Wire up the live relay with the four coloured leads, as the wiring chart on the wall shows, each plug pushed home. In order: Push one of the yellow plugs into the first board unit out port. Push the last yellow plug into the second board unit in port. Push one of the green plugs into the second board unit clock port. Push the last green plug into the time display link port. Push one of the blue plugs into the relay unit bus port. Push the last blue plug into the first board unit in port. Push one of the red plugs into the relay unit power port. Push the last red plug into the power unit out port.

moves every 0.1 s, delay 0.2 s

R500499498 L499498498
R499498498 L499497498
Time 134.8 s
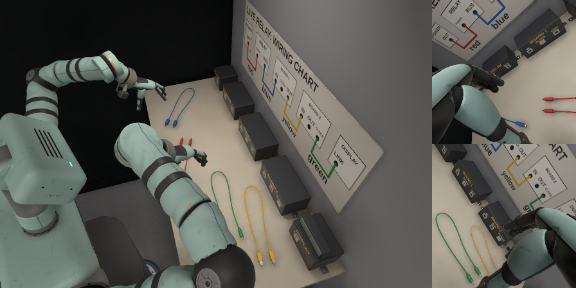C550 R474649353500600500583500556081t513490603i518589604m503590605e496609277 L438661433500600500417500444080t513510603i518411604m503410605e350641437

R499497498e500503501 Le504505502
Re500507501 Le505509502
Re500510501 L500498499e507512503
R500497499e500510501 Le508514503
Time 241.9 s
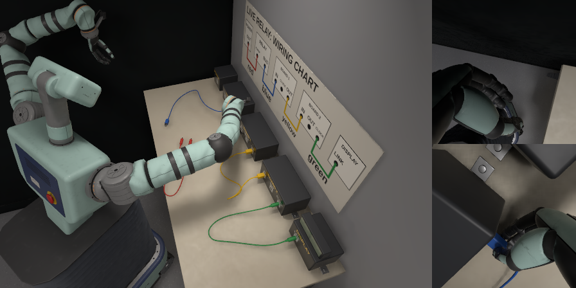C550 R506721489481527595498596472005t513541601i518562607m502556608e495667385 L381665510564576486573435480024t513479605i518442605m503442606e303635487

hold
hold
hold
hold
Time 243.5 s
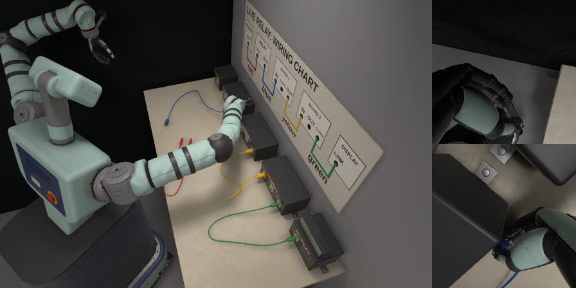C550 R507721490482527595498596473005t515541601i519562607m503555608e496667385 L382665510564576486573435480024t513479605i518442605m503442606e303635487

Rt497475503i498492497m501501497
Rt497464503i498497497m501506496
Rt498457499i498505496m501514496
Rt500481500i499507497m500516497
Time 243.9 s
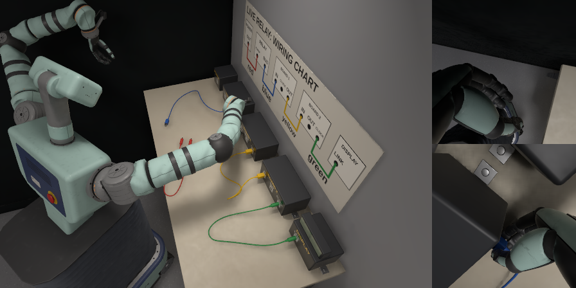C550 R507722490482527595498596473013t513532603i518560607m504556606e496667385 L382666510564576486573435480024t513479605i518442605m503442606e303635487

Rt500497500i499506498m500509500
Rt500506501i500505500m499502502
Rt500505500i500502501m500498502
R500499499i501500502m500498501
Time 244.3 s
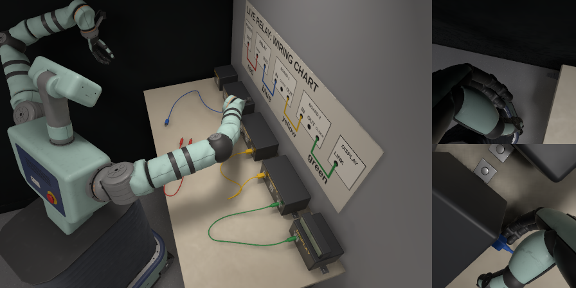C550 R507721490482527595498596473051t512506604i517568603m504571603e496667385 L381665510564576486573435480024t513479605i518442605m503442606e303634487

hold
hold
hold
R499498497
R498497488
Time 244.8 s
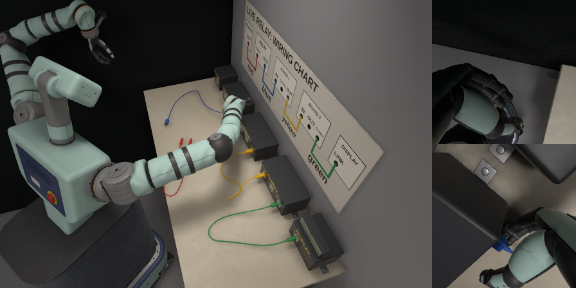C550 R507721490482527595498596473046t512510604i518569605m504569605e496667385 L381665510564576486573435480024t513479605i518442605m503442606e303635487

R496494479
R487481479499501501500
R477469484498502502500
R472471490495506503500
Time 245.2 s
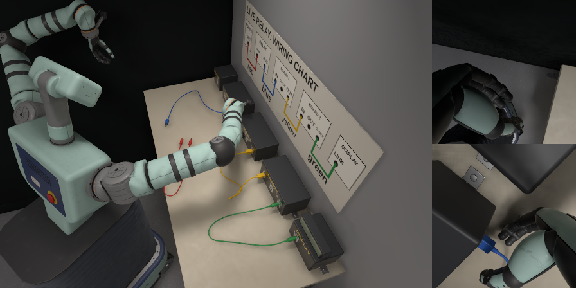C550 R506719484482527595498596472046t512510604i518568605m504569605e497665380 L382666510564576486573435480024t513479605i518442605m503442606e303635487

R472478496492510506500
R475487499490512508500
R477492500489512508500
R479495499489512508500
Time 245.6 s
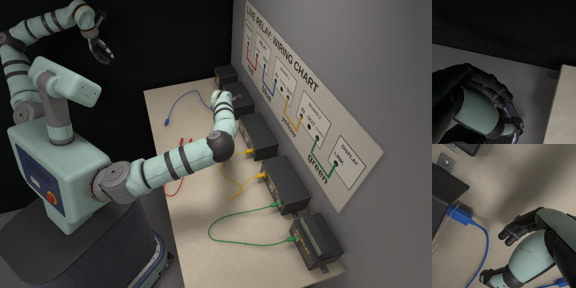C550 R495709480491534594488593465046t512510604i518568605m504569605e496655376 L381665510564576486573435480024t513479605i518442605m503442606e303634487

R480496499490513508500e491488517
R481496500490513507500
R481496500489513507500
R481498500489513508500
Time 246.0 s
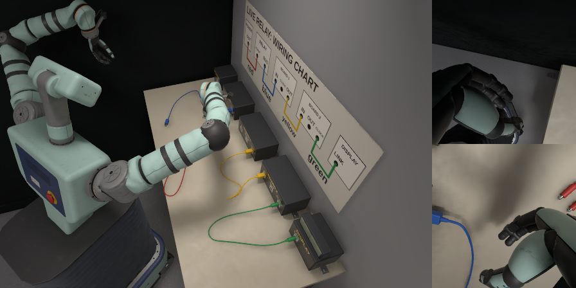C550 R486708480504548588469584455046t512510604i518568605m504569605e492648382 L382665510564576486573435480024t513479605i518442605m503442606e303634487

R481496501490513508500
R482496500490513508500
R482497500490513508500
R481497500490513508500
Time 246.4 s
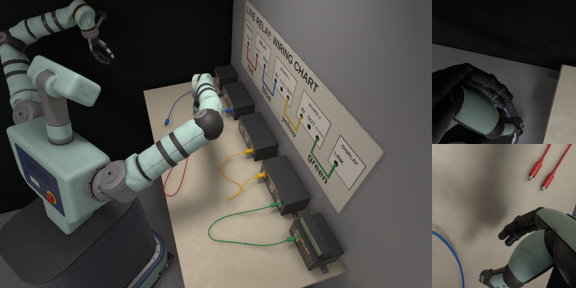C550 R478708481515563576450571451046t512510604i518568605m504569605e488645389 L381666510564576486573435480024t513479605i518442605m503442606e303634487

R482496500490513507500
R482497500489513507500
R482497500489513508500
R483497501490513508500
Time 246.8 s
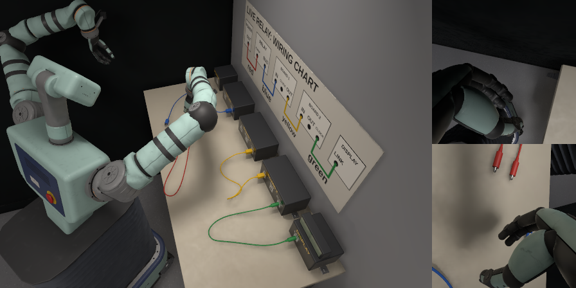C550 R471707481521576561432557453046t512510604i518568605m504569605e484643395 L381665510564576486573435480024t513479605i518442605m503442606e303634487

R483497501491513508500
R482497500490513508500
R483498500490513508500
R483498500490513507500
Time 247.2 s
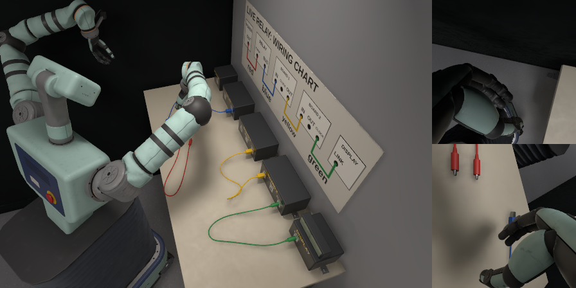C550 R463707481521587544417540461046t512510604i518568605m504569605e480644402 L381666510564576486573435480024t513479605i518442605m503442606e303634487

R483498500490513507500
R483497500490513508500
R484497500490513508500
R484498500490513508500
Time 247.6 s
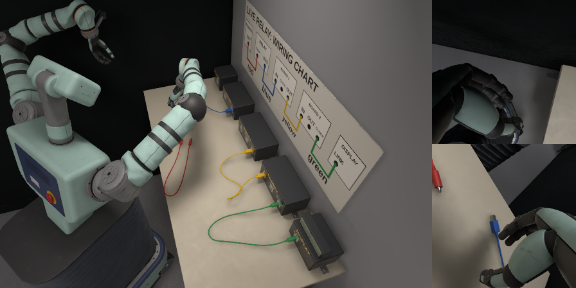C550 R455707481518595525407525474046t512510604i518568605m504569605e475645407 L381666510564576486573435480024t513479605i518442605m503442606e303634487

R483498500490513508500
R484498500490513508500
R484499500491513507500
R484500499491513507500
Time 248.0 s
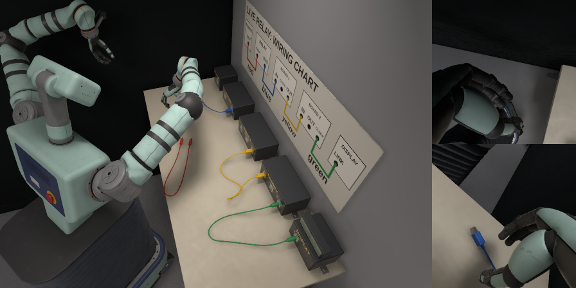C550 R447706481509599506401510490046t512510604i518568605m504569605e472648412 L381666510564576486573435480024t513479605i518442605m503442606e303634487

R484502499490513508500
R486508499491512508500
R488515499493510506500
R493519499496506503500e498513507
